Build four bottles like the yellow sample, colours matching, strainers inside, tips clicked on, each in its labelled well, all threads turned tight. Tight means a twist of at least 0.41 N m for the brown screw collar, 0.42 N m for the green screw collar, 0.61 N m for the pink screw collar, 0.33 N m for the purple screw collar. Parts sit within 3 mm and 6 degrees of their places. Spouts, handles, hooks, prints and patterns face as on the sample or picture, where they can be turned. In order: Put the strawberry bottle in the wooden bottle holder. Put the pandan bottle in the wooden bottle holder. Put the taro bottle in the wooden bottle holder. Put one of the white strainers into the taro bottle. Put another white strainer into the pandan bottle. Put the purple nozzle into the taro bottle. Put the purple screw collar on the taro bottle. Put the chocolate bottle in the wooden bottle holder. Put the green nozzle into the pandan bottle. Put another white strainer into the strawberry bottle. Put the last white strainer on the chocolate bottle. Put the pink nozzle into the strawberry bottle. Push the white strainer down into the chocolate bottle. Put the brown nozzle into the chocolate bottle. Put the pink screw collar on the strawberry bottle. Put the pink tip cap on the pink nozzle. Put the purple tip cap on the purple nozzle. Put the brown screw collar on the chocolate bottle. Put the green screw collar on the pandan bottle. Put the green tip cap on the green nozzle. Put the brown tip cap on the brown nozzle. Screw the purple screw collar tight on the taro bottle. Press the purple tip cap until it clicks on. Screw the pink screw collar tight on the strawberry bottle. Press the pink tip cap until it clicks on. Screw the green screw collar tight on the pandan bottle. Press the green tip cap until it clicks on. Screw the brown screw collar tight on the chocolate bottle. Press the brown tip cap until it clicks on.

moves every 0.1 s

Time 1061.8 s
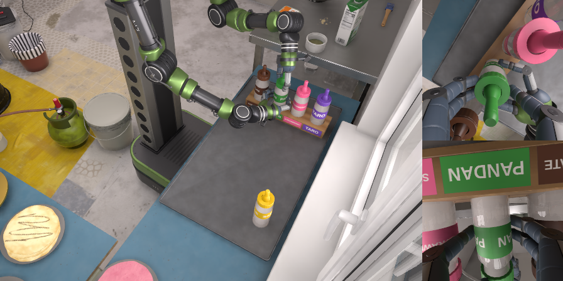C553 R568762501551521584415500552048t500467645i512533646m488532646e452715493 L569744502500600501504501400044t500531645i512471646m488470646e510715578

L499499500499561500500i500515496m500516496
L499498500499561500500t500482496i500514497
L499498500499558500500t500487497i500510498m500511498
L499498500499544500500t500495499i500503499m500504499
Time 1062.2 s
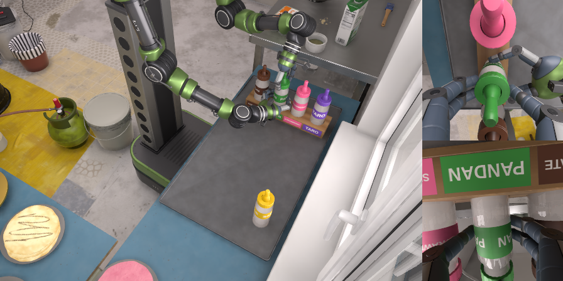C553 R568762501551521583415500552048t500467645i512533646m488532646e451715493 L569744502500600500435500424044t500531645i512471646m488470646e517713572

L500499500500523500500t500501500i500499500m500499500
L499499500500493500500t500502500i500498500m500498500
L499499501500467501500t500503500i500497500m500497500
L499499501500449501500t500503500i500497500m500497500
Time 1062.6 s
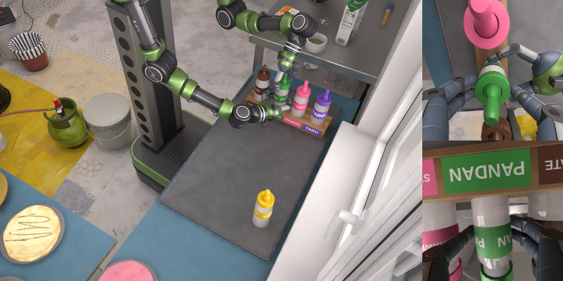C553 R568762501551521583415500552048t500467645i512533646m488532646e451715493 L569744502500600500441500419049t500534645i512468646m488468646e518713571

Rt500523493i500481495m500483496 L499499501500442500500i500497500m500497500
L499499500500440500500
L499500500499440499500i500498500m500498500
L499499500499439499500
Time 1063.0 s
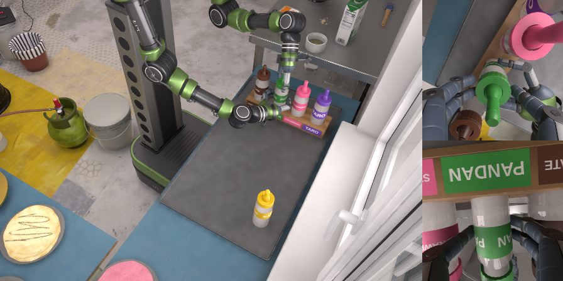C553 R568762501551521584415500552048t500467645i512533646m488532646e452715493 L569744502499600501495501400053t500536645i512466646m488466646e511715577

L499499500499442499500t500496500i500504500m500504500
L499499500499457499500
L499499500499475499500
L499500500499494499500t500501500i500504500m500505500
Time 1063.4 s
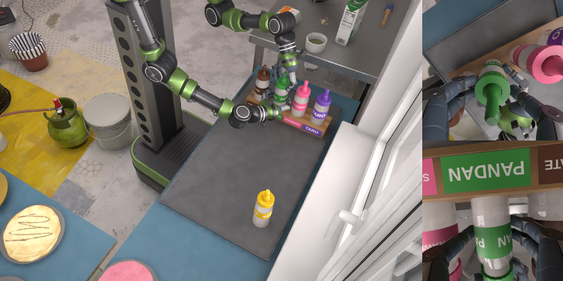C553 R568762501551521584415500552048t500467645i512532646m488532646e452715493 L569744502500600500546500411048t500533645i512469646m488469646e507716580

L499501500500508500500i500500501
L499501500500520500500t500500501m500499500
L500500500500527500500t500490499i500505499m500504499
L500499501500529500500t500482496i500513497m500511497
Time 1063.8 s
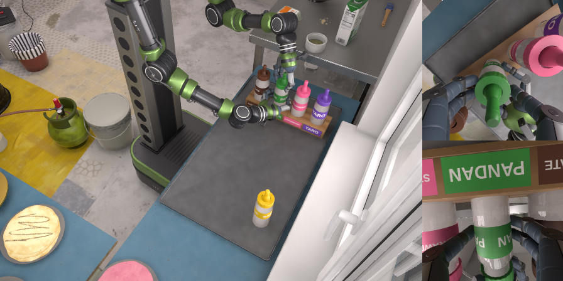C553 R568762501551521584415500552048t500467645i512533646m488532646e452715493 L569745502500600500528500404046t500532645i512470647m488470646e507716579

L500499501500529500500t500476493i500518495m500518496
L499499501500527500500t500479493m500518495
L499499501500526500500t500478493i500519495m500519495
L499499500500526500500
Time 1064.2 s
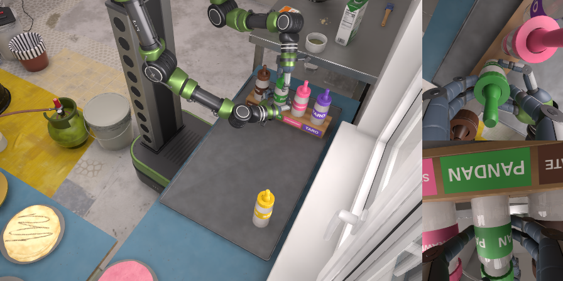C553 R568762501551521583415500552048t500468645i512533646m488532647e451715493 L569745502500600500502500400043t500531645i512470646m488471646e510715578

L499499500500524500500m500519495
L499499500500518500500
hold
hold
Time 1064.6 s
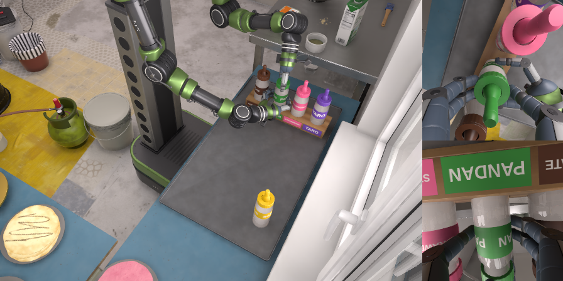C553 R568762501551521583415500552048t500468645i512533646m488532647e451715493 L569745502500600500480500402043t500531645i512470646m488471646e512715576

hold
hold
L500498501499507500500
L500498501499514500500
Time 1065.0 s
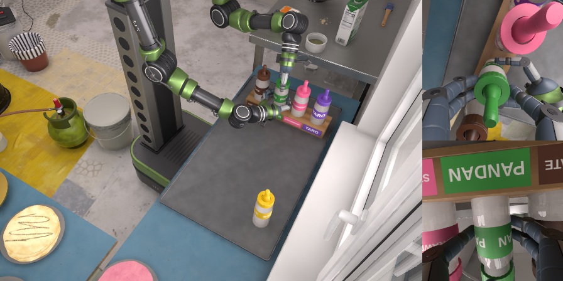C553 R568762501551521583415500552048t500468645i512533646m488532647e452715493 L569745502500600500477500403043t500531645i512470646m488471646e512715576

L500498501500520500500
L499499500500523500500
L499499500500524500500
Rt500521494i500479494m500480495 L499499500500523500500
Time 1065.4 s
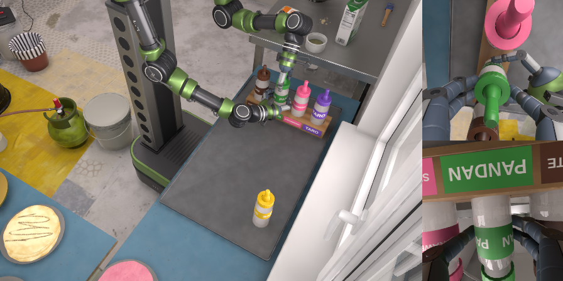C553 R569762501552521583415500553048t500469644i512534647m488533647e451715493 L569745502500600500455500411043t500531645i512471646m488471646e515714574

L500498501500518500500
L500499501
hold
hold
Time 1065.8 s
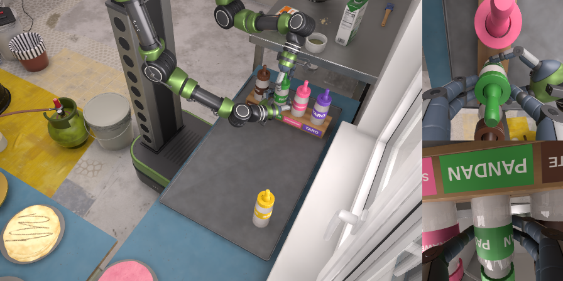C553 R569762501553521582416500554048t500469644i512534647m488533647e451715494 L569745502500600500446500416044t500532645i512470646m488472646e517713573

hold
Rt500515497i500483496m500485496 L499498500t500478494i500517496m500516496
Rt500505499i500494499m500495499 Lt500481495i500516496m500514496
Rt500499500i500501500m500501500 L499497500500501500500t500482496i500514497m500513497
Rt500498500i500502500m500502500 L500497500500500500500t500483496i500513497m500512497
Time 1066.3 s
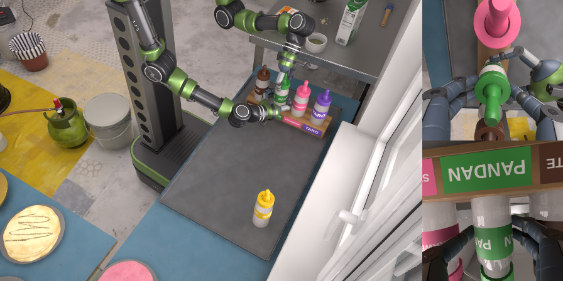C553 R568762501552521583415500553051t500467644i512535647m488535648e451715494 L569745502500600500446500416044t500532645i512471646m488472646e517713573

Rt500497500i500504500m500503500 L500498501500501500500t500484496
R498499499t500497500i500505500m500503500 L499498501500499500500t500485496i500512497m500512497
R497498497500499499500t500494501m500506499 L499499501500484500500t500485497
R495497493i500502500m500504499 L499499501500466500500t500486497i500511497m500511497
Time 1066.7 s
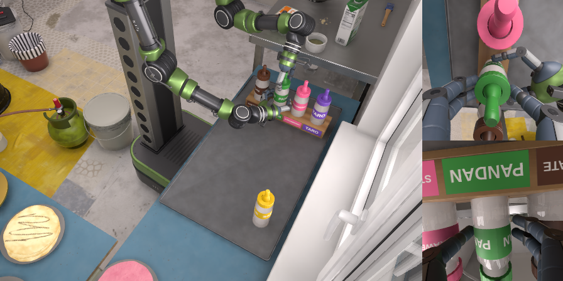C553 R568762500551521583415500552060t500462644i512540647m488539647e451715493 L569744502500600500453500412044t500532645i512471646m488471646e517713573

R490495485 L498500500500451500500
R485493477t500498501 L498500500499445499500i500511498
R479491468 L499499500499442499500
R476490463 L499499500499445499500t500489498i500509498m500509498
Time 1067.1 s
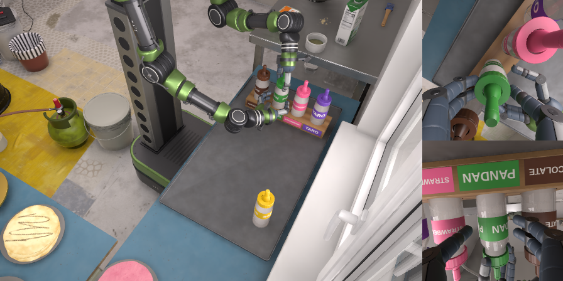C553 R563760493551521583415501552064t500459645i512540647m488540647e449715492 L569744502500600500511500401044t500532645i512470647m488471646e510715578

R478491466 L499499500499460500500t500496499i500503499m500503499
R484493474 Lt500501500i500499500m500499500
R490496485 Lt500502500i500498500m500498500
L499499500500501499500t500503500i500497500m500497500
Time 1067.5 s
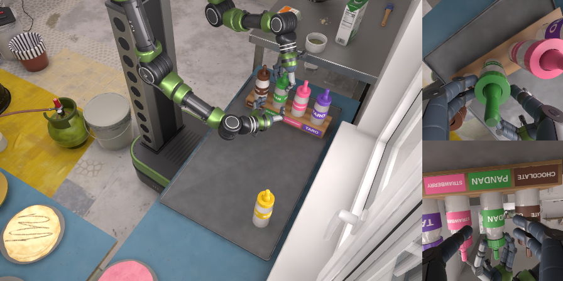C553 R558758484551521584415501552064t500459646i512540647m488540647e447716491 L569744502499600499537500407048t500534645i512469647m488469646e507716580

R498498498 L499499501500516499500t500504500i500496500m500496500
L499499501500531500500t500505500i500495500m500494500
L500499501500543500500t500503500
L500499501500549500500
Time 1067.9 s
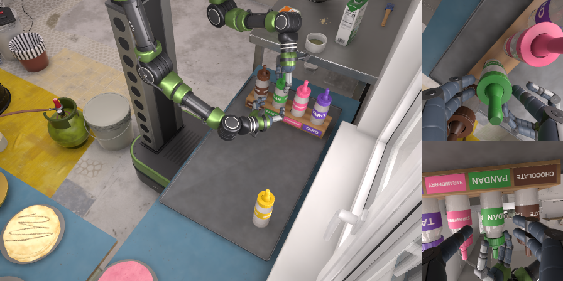C553 R558758484551521584415501552064t500459646i512540647m488540647e447716491 L569744502500600500505500400057t500538645i512464647m488464646e509716578

L500499500500551500500
L500499500499549500500
L499499500499536500500
L499499501499521500500t500496500i500504500m500504500
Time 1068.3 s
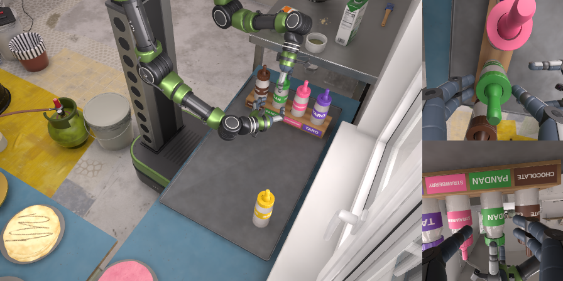C553 R558758484551521584415501552064t500459646i512540647m488540647e447716491 L569744502500600500457500410058t500538645i512464647m488463646e515714575

Lt500495500i500505500m500505500
Li500505500
Lt500495500i500505500m500505500
Lt500496500i500504500m500504500
Lt500493499i500506499m500505499
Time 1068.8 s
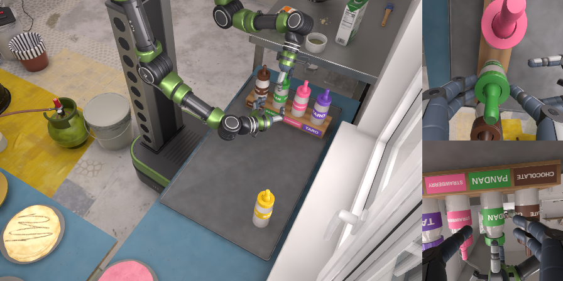C553 R558758484551521584415501552064t500459646i512540647m488540647e447716491 L569744502500600499454499411047t500533645i512469647m488469646e516714574

L499500500500498500500t500485496i500512497m500511498
L499500500500487500500t500478493i500517495m500516496
L499499500500474500500t500479494
L499499501500463500500i500518495m500517496
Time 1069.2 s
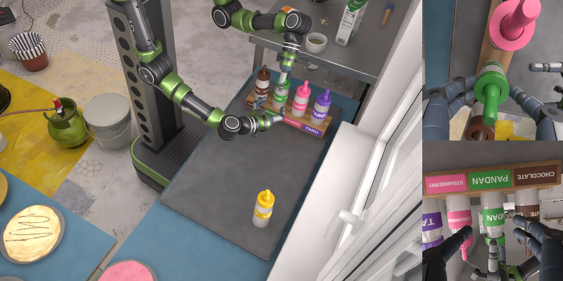C553 R558758484551521584414501552064t500459646i512540647m488540647e447716491 L569744502500600500468500405044t500531644i512470646m488470646e514714575

L499499501500458500500t500481495i500517496m500516496
L499499501500456500500t500482495
L499499500500458500500m500515497
L499499500499470500500i500516497
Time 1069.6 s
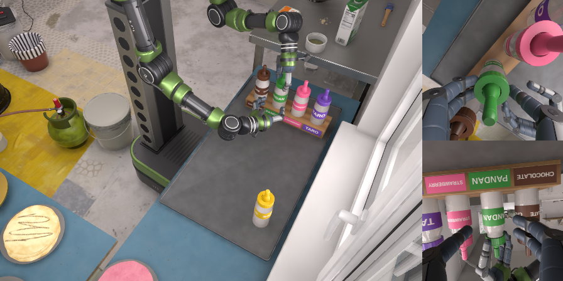C553 R558758484551521584414501552064t500459646i512540647m488540647e447716491 L569744502500600500515500401044t500531644i512470646m488470646e509716578

L500499500499483499500t500483496m500514497
hold
Li500515496
Lt500484496
Lm500513497
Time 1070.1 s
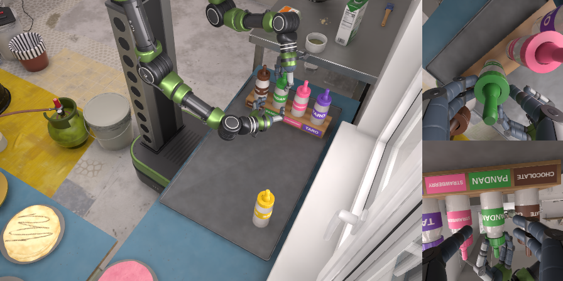C553 R558758484551521584415501552064t500459646i512540647m488540647e447716491 L569744502500600500525500403044t500531644i512470647m488470646e508716579

R496500502 L499499500500495500500
R491500505500502500500 L499499501500486500500
R481500512500504500500 L499499501500483500500t500492499i500507499m500506499
R468500520500507500500 L499500501500487500500t500501500i500500501m500501500
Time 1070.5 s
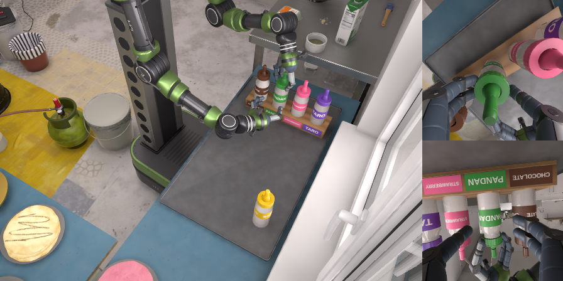C553 R555758486553521582416500554064t500459646i512540647m488540647e444716493 L569744502500600500537500407045t500532645i512470647m488470646e507716580

R457499527500510500500 Lt500501500i500498500m500498500
R450499530500511500500 L499501501t500502500i500497500m500497500
R454499527500511500500 L499502501500499500500t500503500i500496500m500496500
R464499521500508500500 Lt500508500i500491500m500492500
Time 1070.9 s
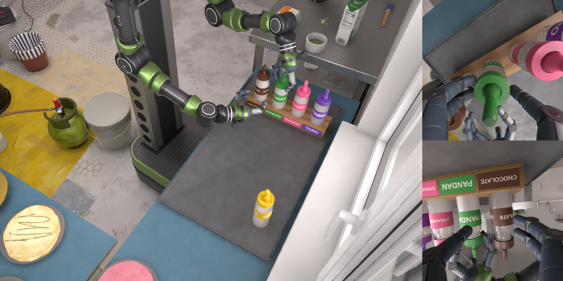C553 R542758494561521576422500562064t500459646i512540647m488540647e426717505 L569745502500600500540500408050t500534645i512467647m488467646e507716580

R477499514 L500502500500505500500t500508500i500493499
L500501500500514500500
R496500503501501499500 L500503500500517500500t500502501i500498500
L500506500500513500500
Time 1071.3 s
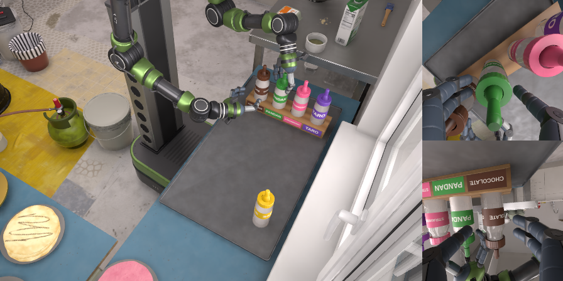C553 R537758497564521574425500566064t500459646i512540647m488540647e419715509 L569746502500600500528500404064t500541645i512460646m488461646e508716579

R499500501 L499513501
R498500501500500500500 L499520501
L498525501
L499525501
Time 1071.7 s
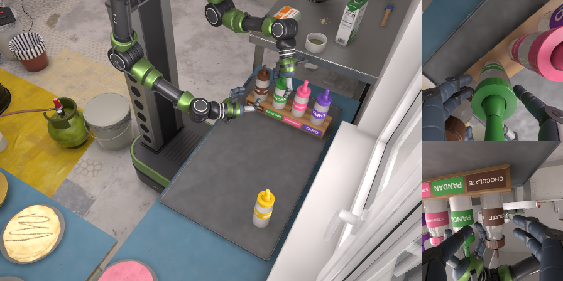C553 R536758497565521574425500566064t500459646i512540647m488540647e419715510 L569752502500600500525500403064t500541646i512460647m488460646e507716580

L499522500
L500519501
L499518501
L499519502
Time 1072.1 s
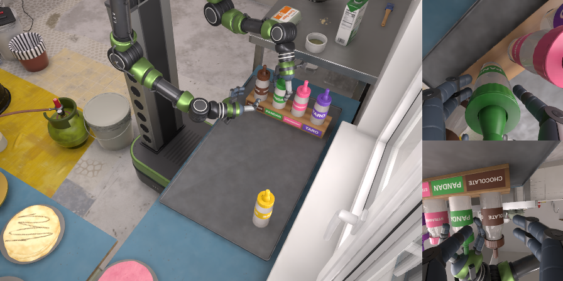C553 R536758497565521574425501566064t500459646i512540647m488540647e419715509 L569755501501600499525498403064t500541646i512460647m488460646e507716581

L499519502
L498520503
L498518503
R502500499 L498514503
